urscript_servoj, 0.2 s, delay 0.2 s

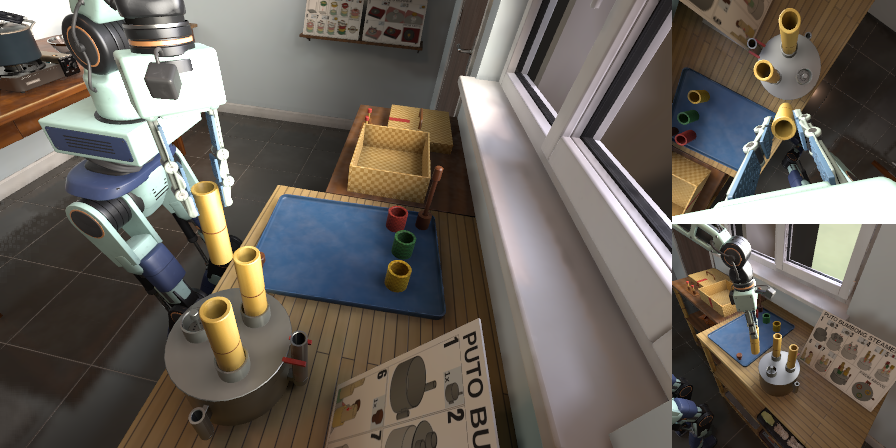R joints 8 19 -39 106 16 53 -10, 394 -311 304, 9 -7 -99, -69 -72 -1, 35. Torso joints 404. Base. Camera 634 -643 586, -12 75 -66, 98 20 6
servoj([0.1477, 0.3365, -0.6742, 1.8453, 0.2731, 0.9312, -0.1719])
rq_move(190)
set_torso([0.404])
set_base([0.000, 0.000, 0.0000])

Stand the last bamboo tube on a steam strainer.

servoj([0.3210, 0.4966, -0.6849, 1.6046, 0.3604, 1.0397, -0.1654])
rq_move(253)
